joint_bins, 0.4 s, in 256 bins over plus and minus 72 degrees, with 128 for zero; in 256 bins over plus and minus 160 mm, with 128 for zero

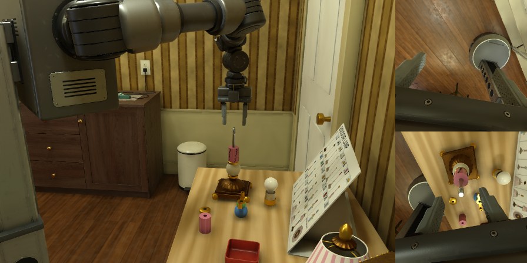R joints 97 2 -113 70 -71 14 -62, 591 -69 1037, 0 0 -100, 66 -75 0, 57. L joints 1 133 2 127 -63 35 136, 332 477 1273, 0 0 -100, 0 -100 0, 110. Torso joints 870. Base. Camera -174 -912 1364, 56 77 -31, 81 -59 -1

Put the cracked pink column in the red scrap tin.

117 125 123 120 136 123 124 132 128 128 128 128 128 128 128 255 128 128 128 128
